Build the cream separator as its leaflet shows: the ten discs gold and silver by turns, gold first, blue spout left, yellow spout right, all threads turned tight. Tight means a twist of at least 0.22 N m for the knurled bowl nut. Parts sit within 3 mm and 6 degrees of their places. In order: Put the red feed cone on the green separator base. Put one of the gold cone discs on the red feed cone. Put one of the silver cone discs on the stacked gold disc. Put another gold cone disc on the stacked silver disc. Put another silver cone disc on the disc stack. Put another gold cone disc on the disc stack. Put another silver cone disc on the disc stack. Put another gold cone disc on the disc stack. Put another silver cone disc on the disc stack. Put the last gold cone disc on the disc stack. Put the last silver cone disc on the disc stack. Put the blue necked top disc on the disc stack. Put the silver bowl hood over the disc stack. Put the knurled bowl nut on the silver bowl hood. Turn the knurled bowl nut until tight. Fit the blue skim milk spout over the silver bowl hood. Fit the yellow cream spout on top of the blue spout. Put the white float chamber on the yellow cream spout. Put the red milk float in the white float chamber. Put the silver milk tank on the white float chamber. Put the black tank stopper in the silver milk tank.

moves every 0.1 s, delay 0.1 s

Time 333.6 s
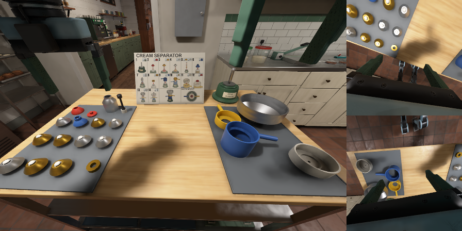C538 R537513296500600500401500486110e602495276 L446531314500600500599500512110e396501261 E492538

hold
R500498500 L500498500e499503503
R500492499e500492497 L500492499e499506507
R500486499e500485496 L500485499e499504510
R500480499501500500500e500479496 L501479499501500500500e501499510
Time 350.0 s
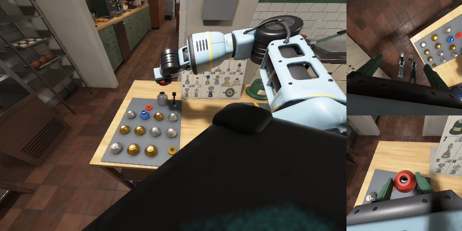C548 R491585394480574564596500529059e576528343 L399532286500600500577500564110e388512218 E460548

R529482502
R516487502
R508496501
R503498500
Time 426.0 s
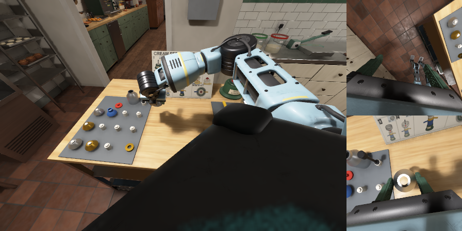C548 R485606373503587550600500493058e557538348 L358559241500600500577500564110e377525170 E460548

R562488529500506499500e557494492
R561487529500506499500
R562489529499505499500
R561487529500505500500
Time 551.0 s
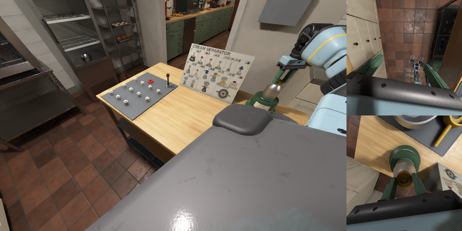C548 R642587389500600500400500494041e620543315 L358557240500600500577500564110e378524169 E460548

hold
hold
hold
R500501500
hold
hold
R500501500500500500513
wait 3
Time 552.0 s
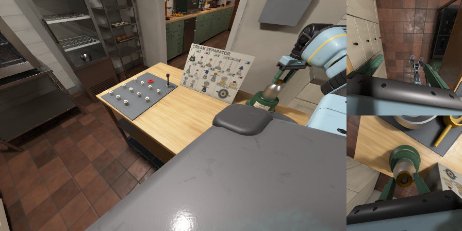C548 R642588389500600500400500493054e620543315 L358557240500600500577500564110e378524169 E460548

R500499500500493500500
R500500500499472500500
R500500500499453500500
R500500500499445500500
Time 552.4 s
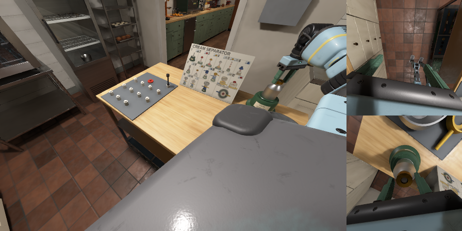C548 R642588389500600500403500476054e620543315 L358557240500600500577500564110e378524169 E460548

R500500500499444500500
R500500500499444500500
R500500500499444500500
R501500500499443500500
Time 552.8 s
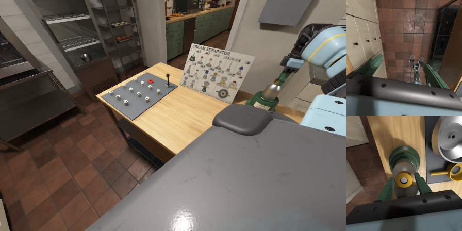C548 R642588389500600500453500412054e620542315 L358557240500600500577500564110e378524169 E460548

R501500500499443501500
R500500500499444501500e500504501
R499500500499444500500
R500500501499444500500
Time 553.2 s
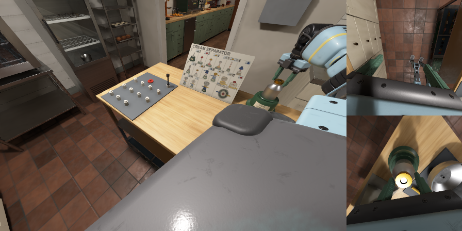C548 R642588388500600500535500406054e620543315 L358557240500600500577500564110e378524169 E460548

R501500500499444500500
R500500500499444500500
R500500500499444500500
R500500501499444501500
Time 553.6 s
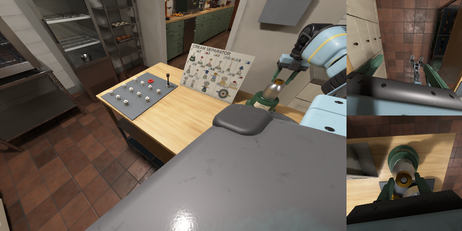C548 R642588389500600500593500464054e620542315 L358557240500600500577500564110e378524169 E460548

R500500500499444501500
R499500500499444500500
R500500500499443500500e500501500
R500500500499444501500
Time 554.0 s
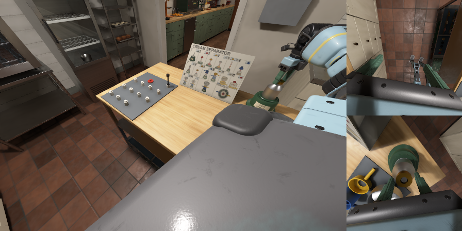C548 R642588389500600500589500546054e620542315 L358557240500600500577500564110e378524169 E460548

R500500500499444501500
R500499500499444500500
R500500500499443500500
R500500500499443500500e501503500
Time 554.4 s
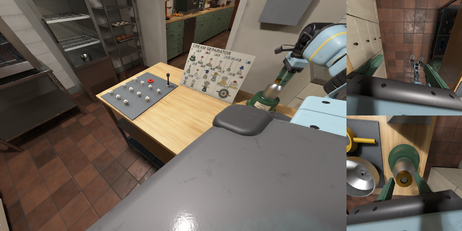C548 R642587388500600500525500597054e620541315 L359556240500600500577500564110e378524169 E460548

R500500500499444501500
R499500500499444501500
R500501499499451500484
R500500500499472500500
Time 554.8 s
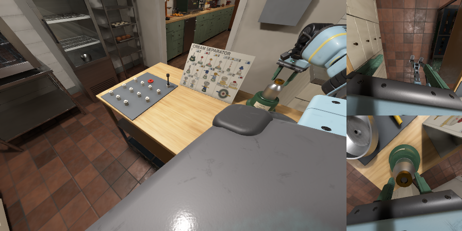C548 R642588389500600500444500583054e620542315 L358557240500600500577500564110e378524169 E460548

R500499500500491500500
hold
R500500500500507500500
R500500500500530500495
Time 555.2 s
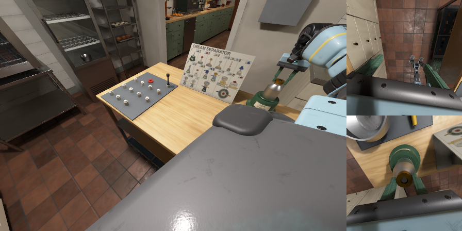C548 R642587388500600500425500566042e620542315 L358557240500600500577500564110e378524169 E460548

R500500500501550499500
R500500500501558499500
R500500500501559500500
R500500500501559500500e500503501
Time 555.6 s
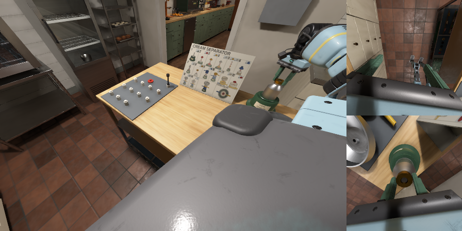C548 R642588389500600500478500597042e620542315 L358557240500600500577500564110e378524169 E460548

R501500500502559500500
R501500500502559499500
R501500500501560499500
R501500500501560499500
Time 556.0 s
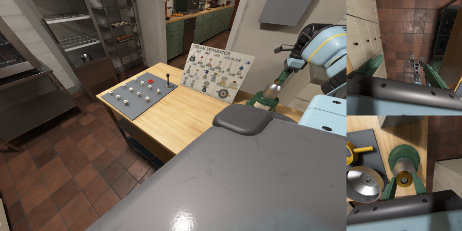C548 R642588389500600500562500579042e620542315 L358557240500600500577500564110e378524169 E460548

R501500500501559499500
R501500500502559499500
R501500500502559499500e503504498
R501500499501559499500
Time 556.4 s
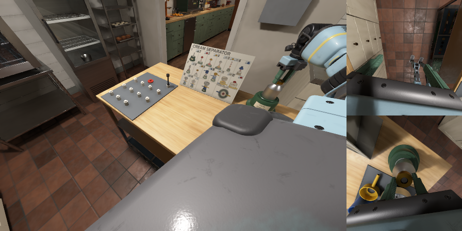C548 R642588389499600500600501501042e620542315 L358557240500600500577500564110e378524169 E460548

R501500499500560499500
R501500499500560499500
R500500499501555499500
R500500499501542499500
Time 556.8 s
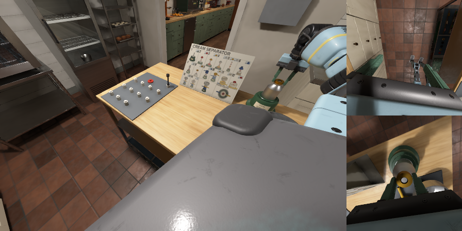C548 R642588389500600500556500417042e620543315 L358557240500600500577500564110e378524169 E460548

R500500499500531500500
R500500499500527500500
R500500499500526500500
R500500499500525500500
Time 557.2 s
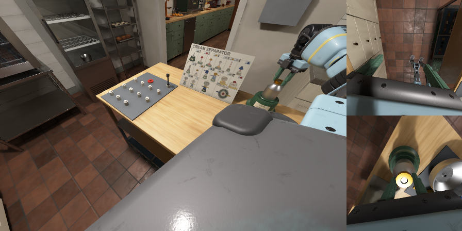C548 R642588389500600500516500401042e620543315 L358557240500600500577500564110e378524169 E460548

R501500499500524500500
R501500499500517500500
R500500500500500500500
hold
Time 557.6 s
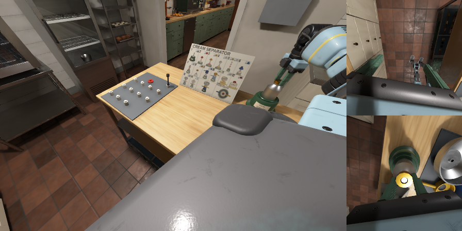C548 R642588389500600500484500401041e620542315 L358557240500600500577500564110e378524169 E460548

hold
hold
hold
R500500500500499500490
hold
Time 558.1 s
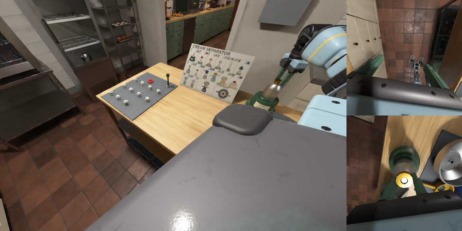C548 R642588389500600500488500401041e620542315 L358557240500600500577500564110e378524169 E460548

hold
R500500500500501500500
R500500500500504500500
R500500500500507500500
R500500500500509500500
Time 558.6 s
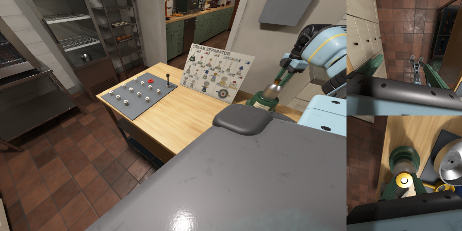C548 R642588389500600500486500401040e620542315 L358557240500600500577500564110e378524169 E460548

R500500500500507500500
hold
hold
R500500500500502500514
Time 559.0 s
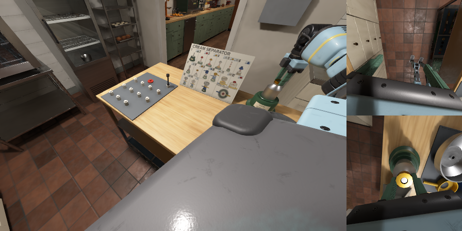C548 R642588389500600500479500402040e620542315 L358557240500600500577500564110e378524169 E460548

hold
R500500500500501500500
hold
hold
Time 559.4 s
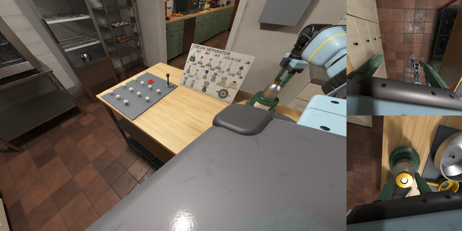C548 R642588389500600500477500403054e620542315 L358557240500600500577500564110e378524169 E460548

hold
R499489500
R498479500
R492479500500498500500
R483485500500496500500
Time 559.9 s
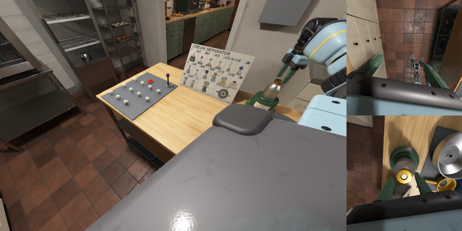C548 R641582389500600500478500403054e620542316 L358557240500600500577500564110e378524169 E460548

R467490501500494500500
R454494501500492500500
R447498500500490500500
R446500499500489501500
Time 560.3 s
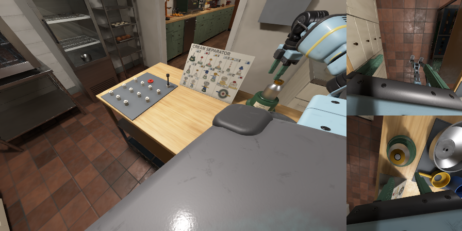C548 R625578389501600500488500401054e621541314 L358557240500600500577500564110e378524169 E460548

R446502500499489501500
R446502500499490501500
R445502501500490501500
R446501500500490500500
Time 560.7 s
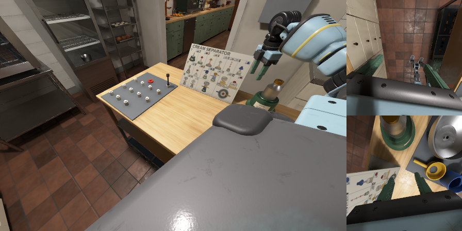C548 R602579388500600500504500400054e620541315 L358557240500600500577500564110e378524169 E460548

R446501500500490501500
R446501500500490501500
R446502500500489500500
R446501500500489500500
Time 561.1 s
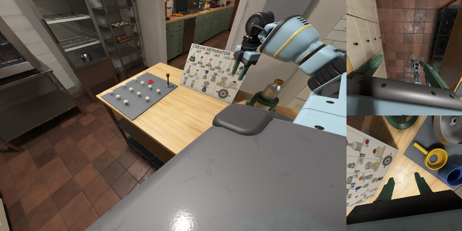C548 R579579388500600500519500402054e615543321 L358557240500600500577500564110e378524169 E460548

R446501500500490501500
R447501500500490501500e476502521
R448501500499490500500
R450500500500490500500
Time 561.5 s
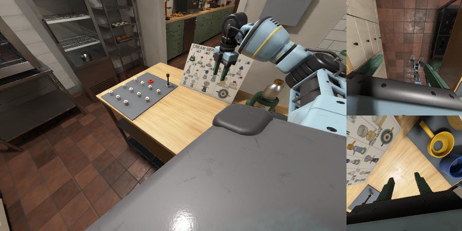C548 R552579388500600500536500407054e602546333 L358557240500600500577500564110e378524169 E460548

R459502500500492500500
R470501500500494501500
R482500500500497501500
R491500500
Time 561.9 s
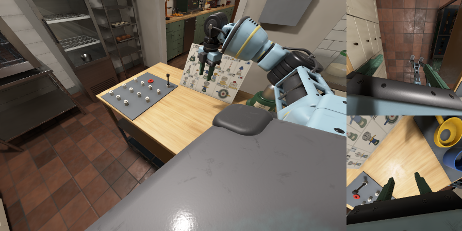C548 R539580388500600500545500411054e595547337 L358557240500600500577500564110e378524169 E460548

R497500500500499500500
hold
hold
B500500499
B496499490
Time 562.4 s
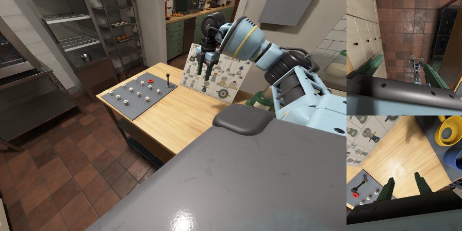C548 R538580388500600500546500411054e593547338 L358557240500600500577500564110e378524169 E460548

B490497474
B483495457
B477494445
B475494438
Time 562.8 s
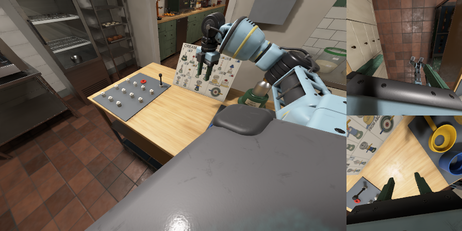C548 R538580388500600500546500411054e594547338 L358558240500600500577500564110e379524169 E460548

B475494438
B478495445
B483496456
B489498472
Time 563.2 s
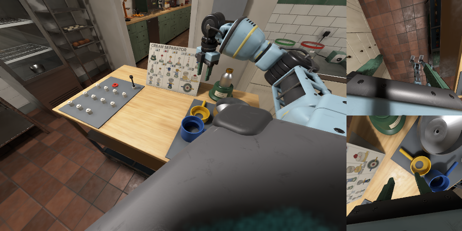C548 R538580388500600500546500411054e595547337 L358557240500600500577500564110e377524170 E460548

hold
hold
hold
hold
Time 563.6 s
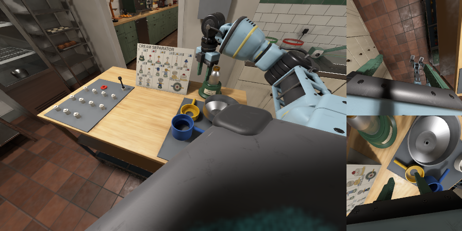C548 R538580388500600500546500411054e593547338 L358557240500600500577500564110e378524169 E460548

hold
hold
hold
hold
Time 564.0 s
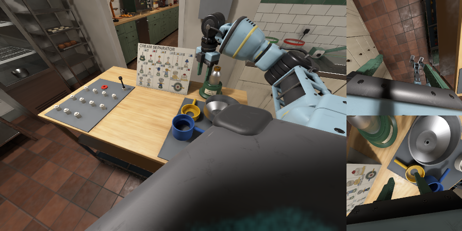C548 R538580388500600500546500411054e593547338 L358557240500600500577500564110e378524169 E460548

R495503495501486498470
R491506490502471496500
R489508487504464496500
R488508487504463496500
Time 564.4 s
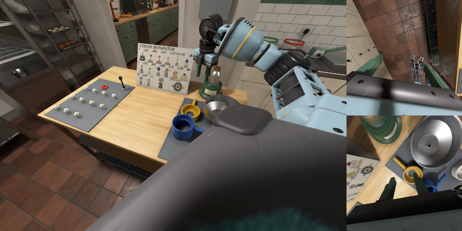C548 R536581386502600502563500423039e593547338 L358557240500600500577500564110e378524169 E460548

R488509486504462496500
R486509487505461497500
R486508487506461499500
R486508487506462500500
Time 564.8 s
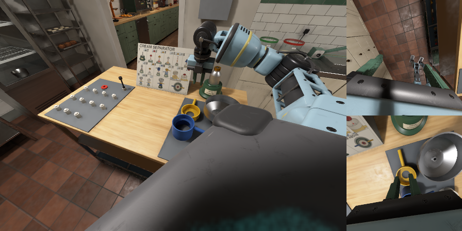C548 R530585380503599513597500476024e595549337 L358557240500600500577500564110e378524169 E460548

R486508486505462500500
R485508486505461500500
R484508486506461502500
R484508485505462503500
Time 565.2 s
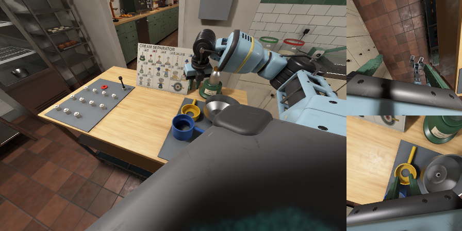C548 R524588374495598520596500527024e598549335 L358557240500600500577500564110e378524169 E460548

R484508485504462503500
R484508485504461504500
R484508484504461505500
R485508482503461505500
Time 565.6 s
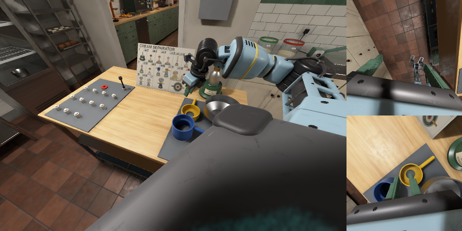C548 R517592368478596520566500575024e602550332 L358557240500600500577500564110e378524169 E460548

R485508482502462506500e506497496
R485509482501461506500
R485508482500461506500
R486510481499461506500
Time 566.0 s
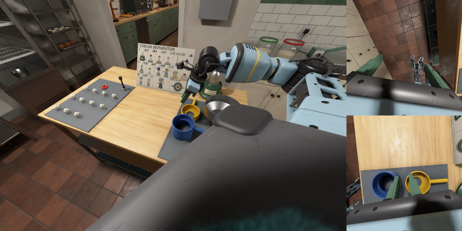C548 R511595360462592505513500599024e604549331 L358557240500600500577500564110e378524169 E460548

R486510481499461506500
R487511481498462505500
R490514483498467504500
R492516486498473504500
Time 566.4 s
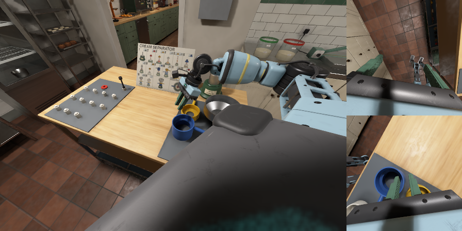C548 R504600352458589480457500590024e599553334 L358557240500600500577500564110e378524169 E460548

R496513491498484502500
R499508497
R500504500
hold
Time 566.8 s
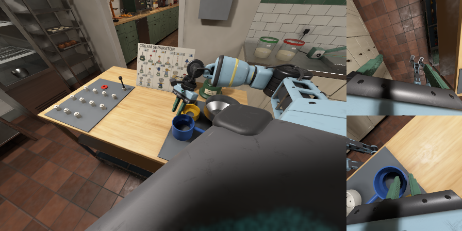C548 R502605348462587467435500576024e595556336 L358557240500600500577500564110e378524169 E460548

hold
hold
hold
R500509500
R500519499
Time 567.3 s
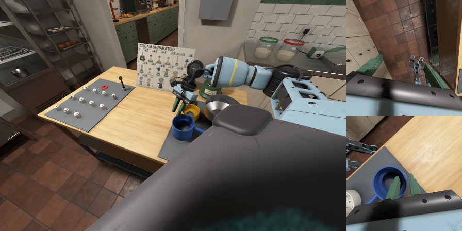C548 R502606348462587468435500576024e595556336 L358557240500600500577500564110e378524169 E460548

R500523499
R500519500
R500513500
R499507500500499500476
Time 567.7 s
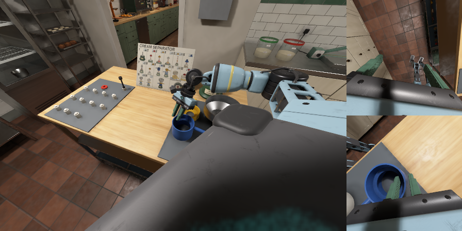C548 R502614348462587467435500576024e595559336 L358557240500600500577500564110e378524169 E460548

hold
hold
hold
R500500500
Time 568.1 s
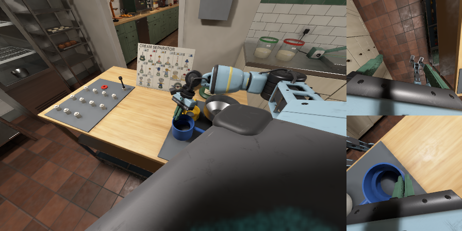C548 R502616348462587467435500576005e594559336 L358557240500600500577500564110e378524169 E460548

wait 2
R500485500
R500468501500501500500e504487500
R502454503500504500500
R506448506500509500500
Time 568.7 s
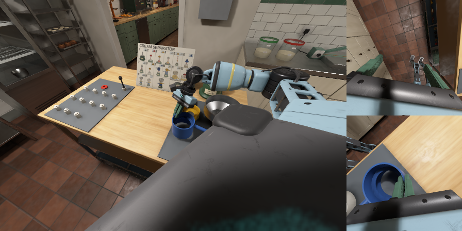C548 R502609348462587468435500576005e595557336 L358557240500600500577500564110e378524169 E460548

R511448513500516500500
R517452520500523500500
R522460526500531500500
R526469530500536500500
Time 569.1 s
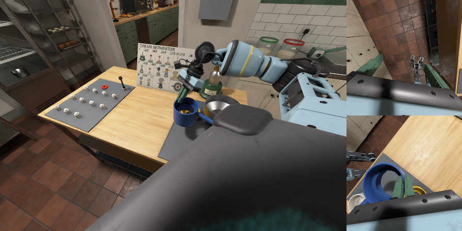C548 R507587353456587478455500589005e601550333 L358557240500600500577500564110e378524169 E460548

R529478532500538501500
R530485532500539501500
R530488532500539500500
R531489532500539500500
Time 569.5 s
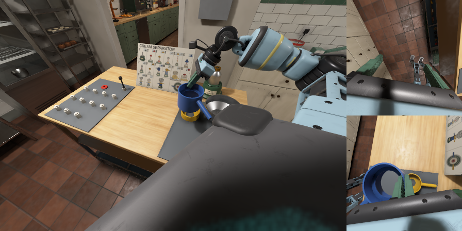C548 R520576368450586508517500599005e613544323 L358557240500600500577500564110e378524169 E460548

R532489532500539500500
R533489531500539500500
R533489531500539500500
R534489531500539500500
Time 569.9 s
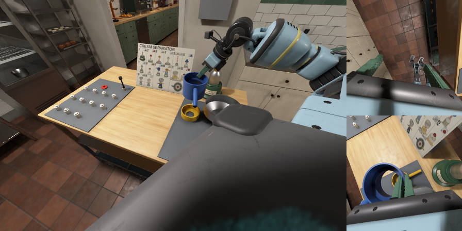C548 R533572380461586532563500578005e616543320 L358557240500600500577500564110e378524169 E460548

R533489530500539500500
R533489529500539500500
R534489528500539500500
R535489527500539500500
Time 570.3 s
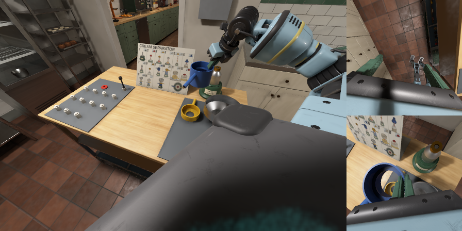C548 R547568394485587548596500529005e614543322 L358557240500600500577500564110e378524169 E460548

R534489527500539500500
R534490527500539499500e478501520
R534491526501539499500
R533490524501538500500
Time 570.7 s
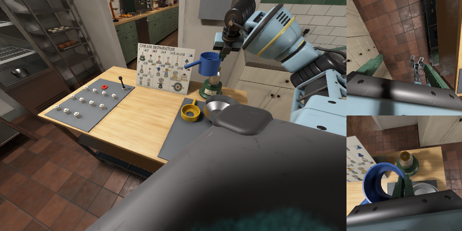C548 R563563406514587547596500471005e606545329 L358557240500600500577500564110e378524169 E460548

R531495522500536500500
R527500519500532500500
R516510512500520499500
R506518505501508499500
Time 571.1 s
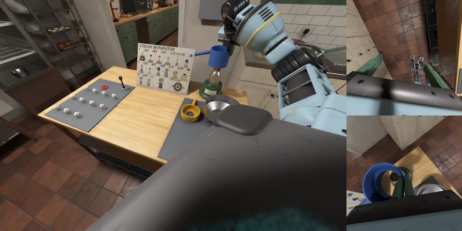C548 R576561415536587533567500426005e595544337 L358557240500600500577500564110e378524169 E460548

R501524501501502500500
R501525500
R500519500
R499510500
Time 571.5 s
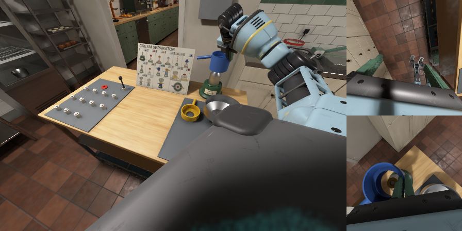C548 R578570417539586531561500421005e595547337 L358557240500600500577500564110e378524169 E460548

hold
hold
R500500500
hold
hold
